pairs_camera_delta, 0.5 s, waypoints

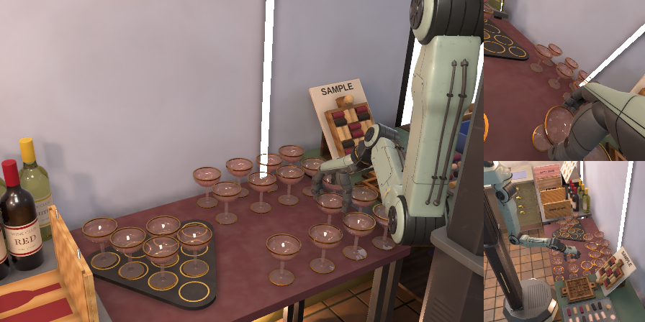R 259 112 1543, -2 89 45, -64 -36 68, 78, tips 19 8 149, 31 106 150, 8 105 150, -13 48 76. Base. Camera 1638, 2 -89 -45

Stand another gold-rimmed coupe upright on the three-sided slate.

position x=-37 y=-37 z=-41 rotation rx=+0.3 ry=-6.4 rz=-3.6 grip=-15 thumb thumb_x=+0 thumb_y=+11 thumb_z=+0 index index_x=+0 index_y=-7 index_z=+0 middle middle_x=+0 middle_y=-8 middle_z=-1 ring ring_x=+0 ring_y=+1 ring_z=-6
